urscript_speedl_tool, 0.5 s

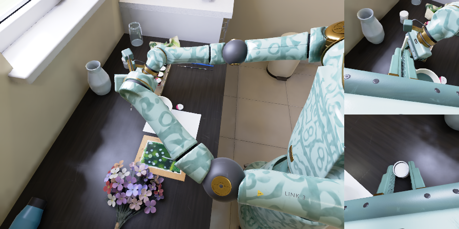R -171 672 591, -54 76 -36, -55 0 84, 28. L -145 491 516, -26 57 78, 96 19 18, 4. Camera 696, -1 80 59, 100 1 0

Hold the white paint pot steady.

speedl(in_tool([0.000, 0.000, 0.000, 0.00, 0.00, 0.00]), a=5) # right
rq_move(195) # right
speedl(in_tool([0.013, -0.042, 0.040, 0.11, 0.45, -0.53]), a=5) # left
rq_move(255) # left
